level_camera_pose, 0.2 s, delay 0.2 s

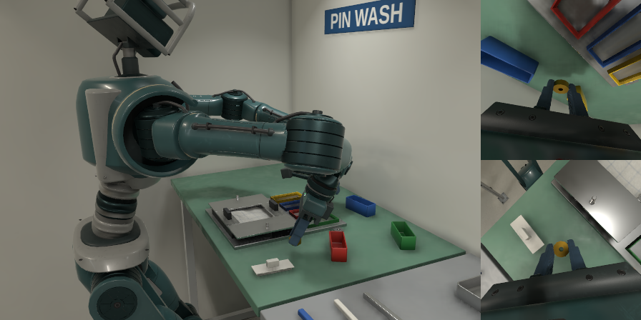R 114 436 866, -41 91 8, 18 0 98, 27. L 268 434 1179, 28 90 33, -77 1 63, 27. Base. Camera 484, -1 27 96, 100 4 0
R528609466459591508518500598027 L567608545528590533423501563027 B500500500

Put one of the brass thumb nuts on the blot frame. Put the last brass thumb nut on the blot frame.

R520602478463591518544500590000 L547600544521591535413500550001
